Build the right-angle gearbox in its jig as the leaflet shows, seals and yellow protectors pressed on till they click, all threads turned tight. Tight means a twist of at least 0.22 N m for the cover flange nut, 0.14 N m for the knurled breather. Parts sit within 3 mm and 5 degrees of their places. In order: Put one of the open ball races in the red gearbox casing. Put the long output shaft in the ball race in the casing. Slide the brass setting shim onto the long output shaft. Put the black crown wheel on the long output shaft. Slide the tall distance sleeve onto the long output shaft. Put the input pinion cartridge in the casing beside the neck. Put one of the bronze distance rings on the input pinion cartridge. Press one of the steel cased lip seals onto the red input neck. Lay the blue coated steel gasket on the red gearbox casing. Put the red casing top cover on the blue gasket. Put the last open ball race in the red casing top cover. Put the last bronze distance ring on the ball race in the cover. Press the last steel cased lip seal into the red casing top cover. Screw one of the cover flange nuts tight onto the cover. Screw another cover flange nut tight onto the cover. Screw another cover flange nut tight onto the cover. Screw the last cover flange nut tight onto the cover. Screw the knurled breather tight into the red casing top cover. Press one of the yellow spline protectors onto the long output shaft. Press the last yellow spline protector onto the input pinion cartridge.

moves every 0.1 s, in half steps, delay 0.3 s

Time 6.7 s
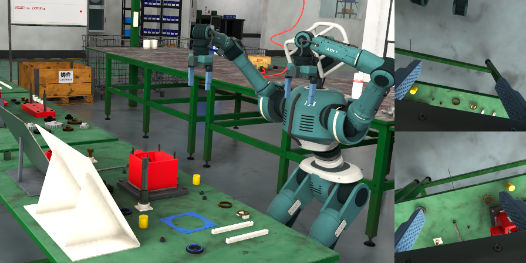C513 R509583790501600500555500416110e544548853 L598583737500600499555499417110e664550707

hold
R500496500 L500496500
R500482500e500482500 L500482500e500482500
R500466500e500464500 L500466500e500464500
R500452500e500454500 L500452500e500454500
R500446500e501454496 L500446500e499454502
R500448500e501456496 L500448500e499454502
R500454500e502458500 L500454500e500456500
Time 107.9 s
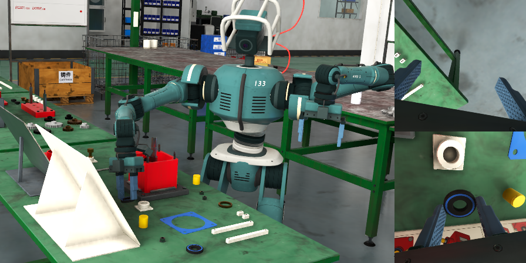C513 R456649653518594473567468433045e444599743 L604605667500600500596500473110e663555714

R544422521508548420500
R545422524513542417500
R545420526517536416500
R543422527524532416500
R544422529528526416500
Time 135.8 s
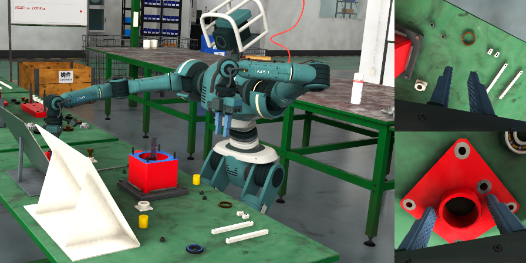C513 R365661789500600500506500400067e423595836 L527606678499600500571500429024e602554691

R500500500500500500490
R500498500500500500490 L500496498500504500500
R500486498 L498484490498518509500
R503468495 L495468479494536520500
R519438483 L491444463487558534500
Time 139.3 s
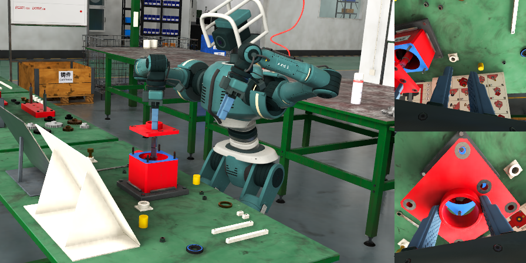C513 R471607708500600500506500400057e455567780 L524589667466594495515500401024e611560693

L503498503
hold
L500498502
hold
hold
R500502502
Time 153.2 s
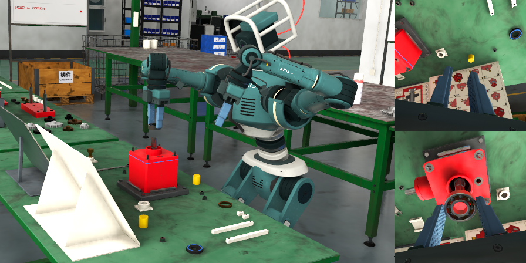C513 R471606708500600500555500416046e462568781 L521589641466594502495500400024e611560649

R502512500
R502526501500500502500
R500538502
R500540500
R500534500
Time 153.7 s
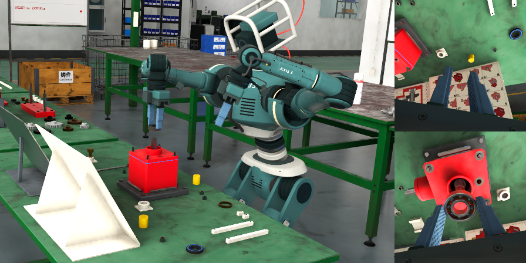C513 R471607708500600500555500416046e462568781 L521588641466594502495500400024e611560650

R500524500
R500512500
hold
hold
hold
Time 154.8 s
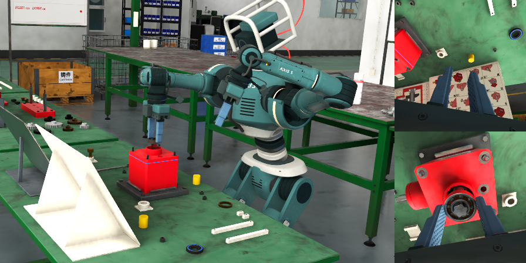C513 R471620708499600500555501416046e461575782 L521589641466594502495500400024e611560650

R502512500
hold
hold
R502502500500500500510
hold
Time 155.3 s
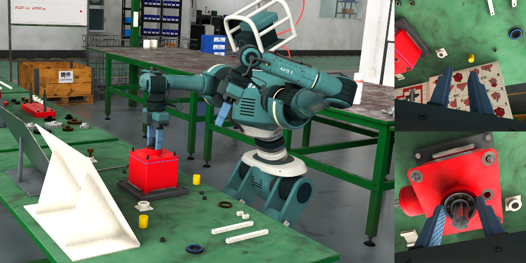C513 R471625708499600500555501416046e460578782 L521588641466594502495500400024e611560650

hold
hold
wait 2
R500486500 L502514510501496498538
R500468500 L507530523503492495500
R498444500 L513556540506484488500
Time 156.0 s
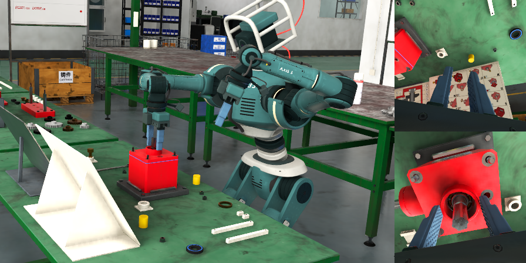C513 R471625708499600500555501416056e460578782 L521588641466594502495500400024e611560650

R499432502 L519576555507476486500
R489436523 L522596567506472482500
R480452548 L525606570506470482500e500508498
R465466580 L525610570508468480500e489504496
R455474607e471476605 L522610569506466480500
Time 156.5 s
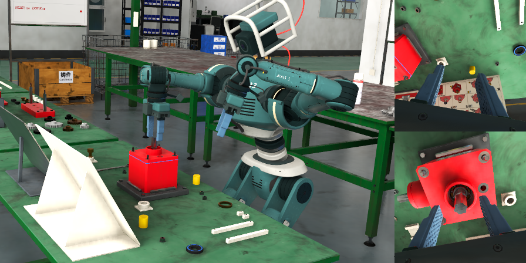C513 R471613709499600500555501416056e461571783 L524602651473596501509504401056e612564649

R448482621e475480623 L521612565504466481500
R449488625501500498500e483494623 L522612559504468481500e454524486
R447494625e491508621 L520608549502470483500
R447496623 L514598536501472485500e450534489
R447498625 L507570521500480490500e461528493
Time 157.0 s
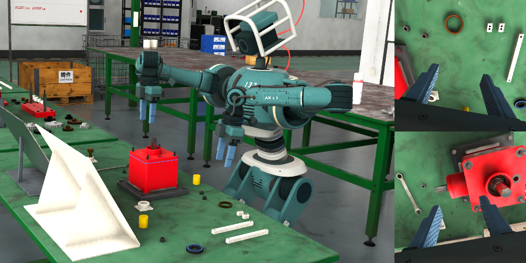C513 R460606733499600499555500416056e454567810 L529631669490599500538504408062e605566647

R449500623 L504544509501488494500
R451502616500498500500 L500520502501494498500
R457504605
R467502578 L500500498500500500500
R479502550
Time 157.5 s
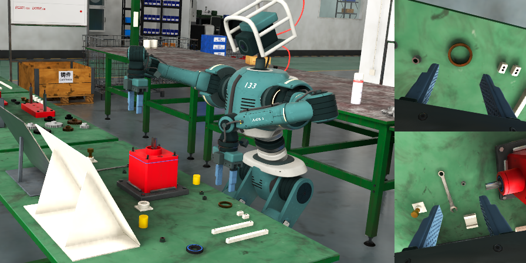C513 R446605766499600500555500417056e456572840 L532651676500600500555500416062e597572645

R489502523
L500500500
R500500500
hold
hold
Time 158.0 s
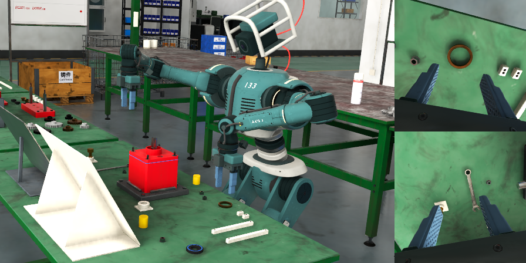C513 R439605781500600500556500417056e460574849 L532651676500600500555500417062e597572645

R500500500
hold
L498502500
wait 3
L502510501
L505526503
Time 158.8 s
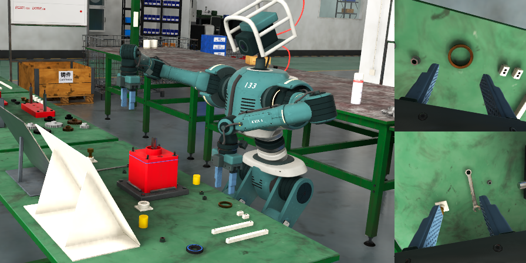C513 R439605781499600500556500417056e460574849 L532651676500600500555500417062e596572645

L505548505
L506560507
L506554507e493534496
L503538503e497528497
L502520500e496516501
Re500496500 Le499506502
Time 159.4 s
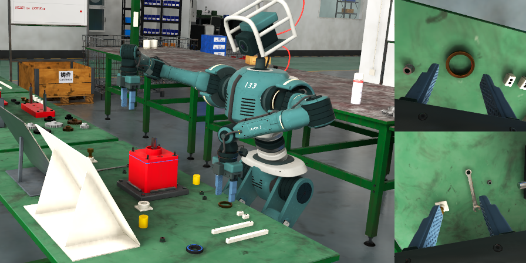C513 R439605781499600500556500417056e460574849 L533662677500600500555500417062e594577644

hold
L500498500
hold
L500498502
L503496503
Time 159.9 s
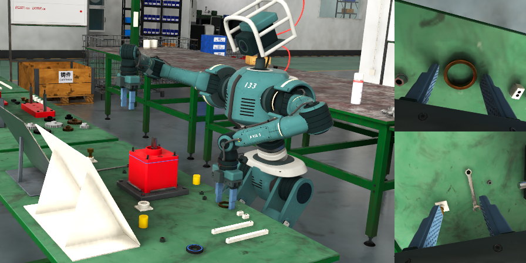C513 R439605781499600500556500417056e460574849 L533665677500600500555500417062e594579644

L502496501
L500498500
hold
hold
L500500500500500500495
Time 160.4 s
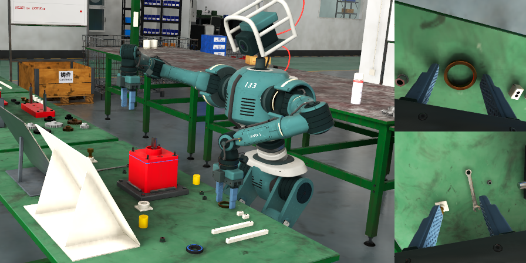C513 R439605781499600500556500417056e460574849 L534665678500600500555500417062e594579644

hold
L500500500500500500495
hold
L500500500500500500495
hold
L500500500500500500495
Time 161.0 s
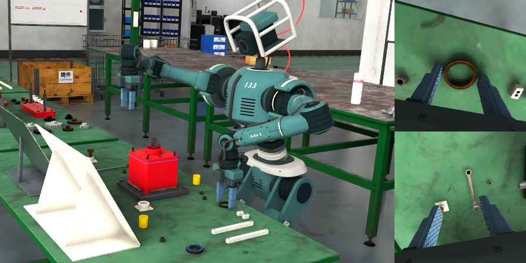C513 R439605781499600500556500417056e460574849 L533665678500600500555500417053e594579644

hold
L500500500500500500495
hold
L500492500
L500480500
L491458506
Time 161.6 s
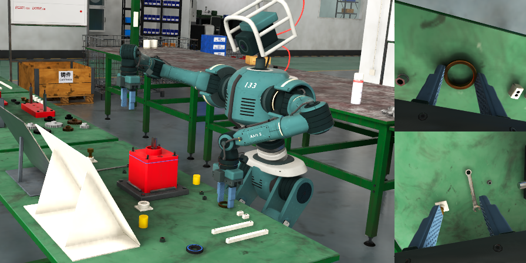C513 R439605781499600500556500417056e460574849 L533665678500600500555500417045e594579644

L475434514
L456414523
L441404528e443450511
L432402534
L425402538
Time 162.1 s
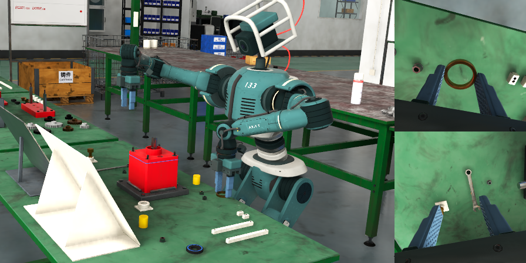C513 R439605781499600500556500417056e460574849 L528651680500600500555500417045e591574644

L421410541
L417414542
L411418543498500500500e416454544
L406424547e414456553
L403434549e415466557
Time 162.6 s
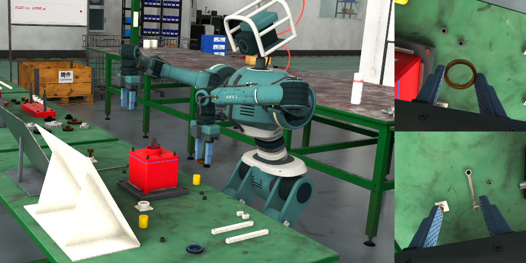C513 R439605781499600500556500417056e460574849 L511629689500600500555500417045e576563648

L399444550e412476564
L399458550e413486569
L404476547e420498570
L422494537e439504557
L452508522
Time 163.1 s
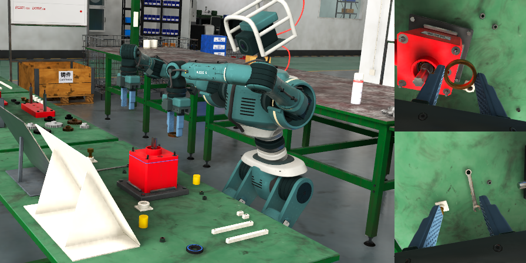C513 R439605781499600500556500417056e460573849 L482610702501600500556499417045e548553666

L477514507
L492510502
hold
L500500500
hold
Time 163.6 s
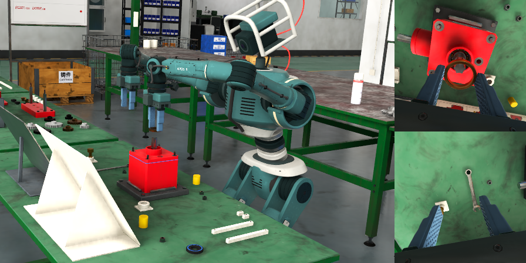C513 R439605780499600500556500417056e460573849 L471611708500600500556500417045e538555675

L500504498
L500512498
L498528499502502500500
L498544499
L498548499
L500538498500498502500
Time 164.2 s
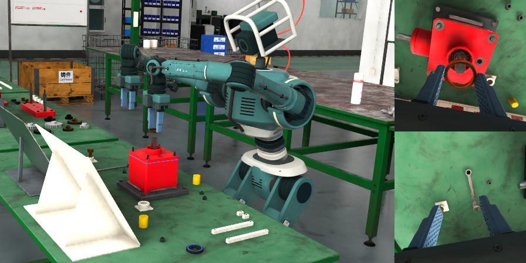C513 R439605781499600500556500417056e460573849 L470613708500600500555500417045e538556674

L500522498
L500508498
L500502500
hold
hold
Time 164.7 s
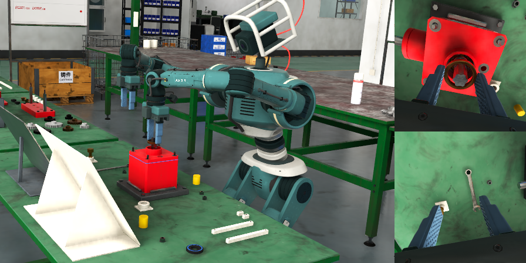C513 R439605781499600500556500417056e460573849 L470622708499600501555501417045e537560673

L500510502
L500520502
L500526500
L500522500
L500512500
hold
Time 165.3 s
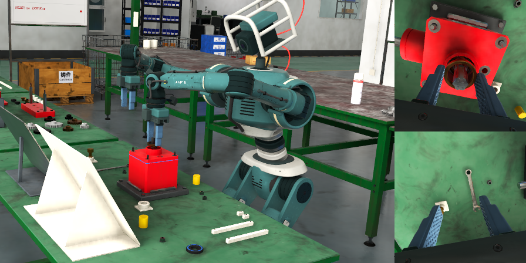C513 R439605781499600500556500417056e460573849 L470625708500600501555501417045e537562672

hold
L500502500500500500510
Le500496502
hold
hold
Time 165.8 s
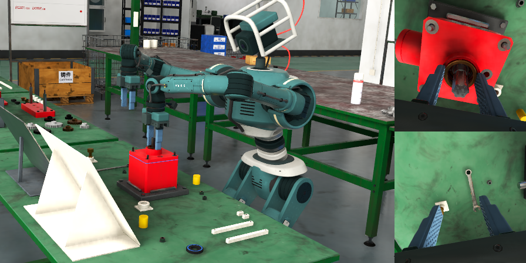C513 R439605781499600500556500417056e460573849 L470627708499600501556501417047e537563672

hold
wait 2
L500488498500500500507
L501470498
L500444500
L501426498e510464508
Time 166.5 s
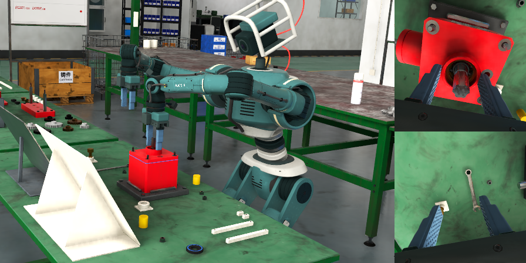C513 R439605781499600500556500417056e460574849 L470626708500600500555501417057e537562673

L508430480498496500500
L516448453496492501500
L527474420497490503500
L535494395495488503500e558494448
L540512382495486503500e563502444
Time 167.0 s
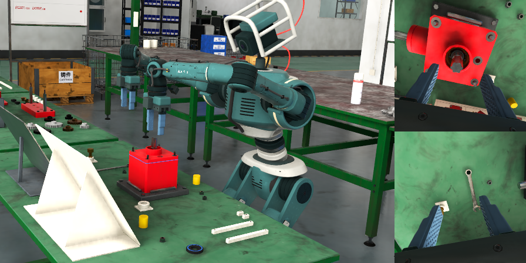C513 R439605781500600500556500417056e460574849 L472611703499600499558500418062e541555672

L540522380495484503500e563512446
L539530378493484504500e562520451
L538536380493486504500e560520457
L538540382495486503500e557522462
L538540382495486503500
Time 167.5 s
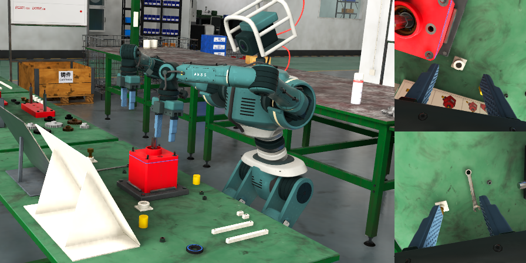C513 R439605781499600500556500417056e460574849 L482613673496600493568498427062e558556658

L536544383493484506500
L536546383493484506500
L537548385493486506500e540530478
L535548385493486506500e535526484
L535550385493484506500e528526487
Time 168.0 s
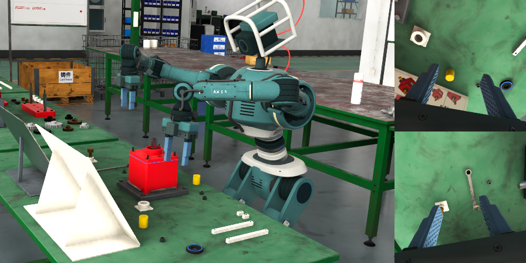C513 R439605781499600500556500417056e460574849 L493625642493599487577497436062e572564649

L535552387495484505500e522532489
L535556387496486507500e512534489
L532558390494486508500
L528556399493486506500
L523552415495488505500
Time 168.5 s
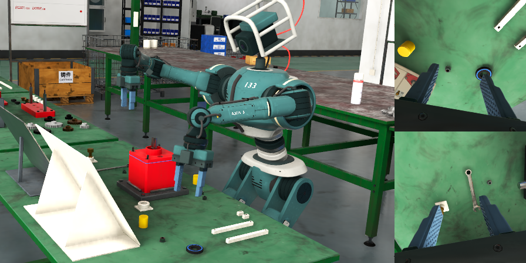C513 R439605781499600500556500417056e460574849 L503639612491598482585498447062e579572646

L513542442497492505500
L504530466497494505500
L499514486
L497504497498500500500
L498500500
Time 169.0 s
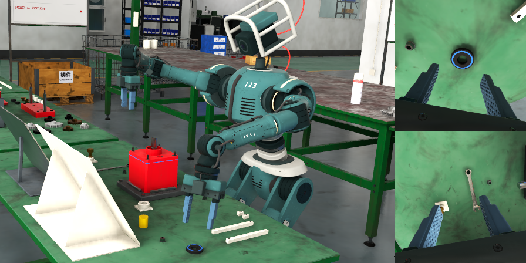C513 R439605781499600500556500417056e460574849 L509651593489597478590500456062e577580646

hold
L500502500
L500510498
L497524497
L494544491
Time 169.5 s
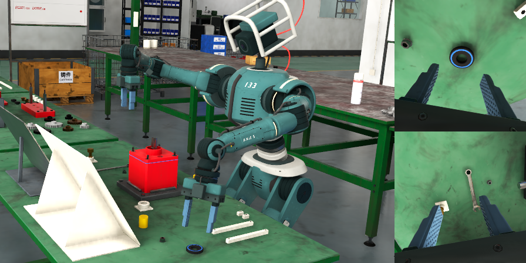C513 R439605781499600500556500417056e460574849 L509652592489597477590500455062e576581646

L493556487
L495550489
L496536491
L497518497
hold
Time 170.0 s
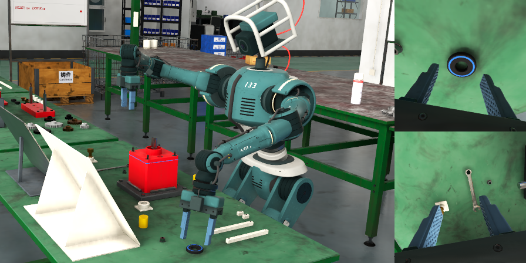C513 R439605781499600500556500417056e460574849 L508662590489597477590500455062e571587647

hold
hold
L501500498500500500493
hold
L500500500
L499500502500500500493
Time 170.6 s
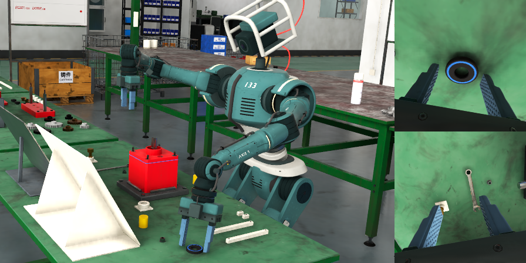C513 R439605781499600500556500417056e460574849 L507665590489597477589500455062e570589647

hold
L500500500500500500493
hold
hold
L500492500
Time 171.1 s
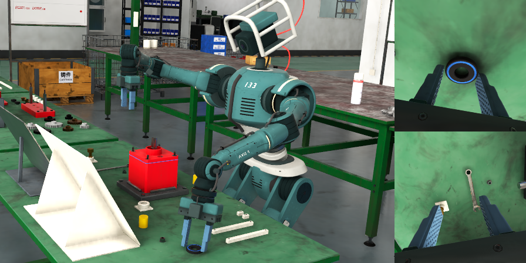C513 R439605781499600500556500417056e460574849 L507665590489597477589500455046e570589647

L500478500500500500493e504478499
L497456513500502500504e515464494
L492434535500508500500
L483420561500512500500
L476420584502514500500
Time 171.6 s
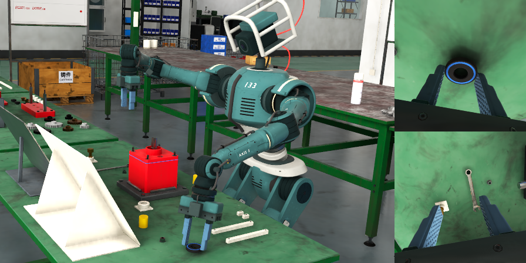C513 R439605781499600500556500417056e460574849 L507662590488597477589500455045e571585647

L470426601501514498500
L468434608501514498500e509454504
L467438612501514498500e499458506
L466442617502514500500e492462508
L464446617502514500500e484468510
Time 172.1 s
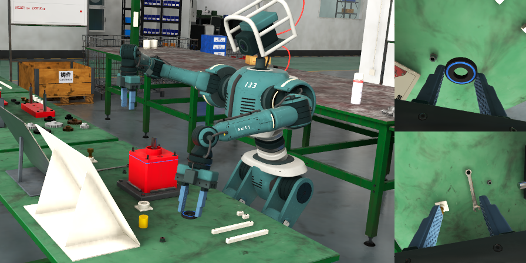C513 R439605781500600500556500417056e460574849 L501642609486597478584500446045e579573646

L464450617501516498500e475468514
L464452619501516498500e469466517
L464456619500514500500e461470519
L464458619500514500500e456472523
L462460620500516500500e450466530
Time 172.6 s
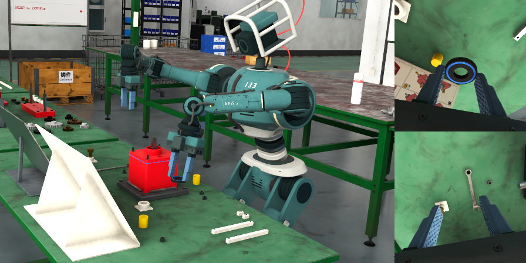C513 R439605781499600500556500417056e460574849 L491627639484597481576500435045e574563649

L462460620500516500500
L463462622500514500500
L463466622500514500500
L463470622500514500500e438474551
L464474617500514500500e441476555
